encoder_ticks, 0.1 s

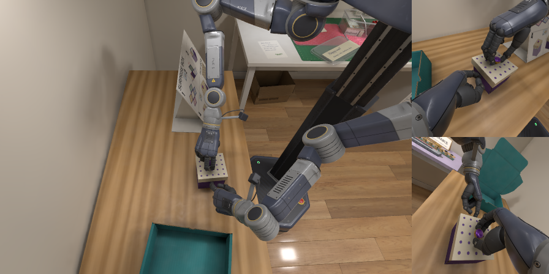R joints 58 84 -135 101 -1 -9 86, 450 -167 109, 8 15 -99, 80 59 15, 19, tips 16 30 124, 23 63 125, 6 63 125, -10 43 56, -22 41 51. L joints -43 44 64 52 1 -89 -46, 458 -61 65, -56 -24 -79, -59 79 18, 0, tips 33 -78 95, 29 -109 122, 5 -41 64, -10 -38 59, -22 -38 54. Torso joints 668. Base. Camera 724 73 788, -40 -41 -82, -76 65 5
2705,3003,516,3202,2039,1940,3027,19,16,30,124,23,63,125,6,63,125,-10,43,56,-22,41,51,1558,2553,2776,2639,2062,1041,1527,0,33,-78,95,29,-109,122,5,-41,64,-10,-38,59,-22,-38,54,668,0,0,2048

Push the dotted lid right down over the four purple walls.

2698,3008,513,3203,2044,1937,3030,4,16,42,120,23,56,123,6,56,122,-10,43,56,-21,41,51,1556,2553,2776,2639,2063,1041,1527,0,33,-78,95,30,-110,121,6,-40,65,-10,-38,59,-22,-38,54,668,0,0,2048
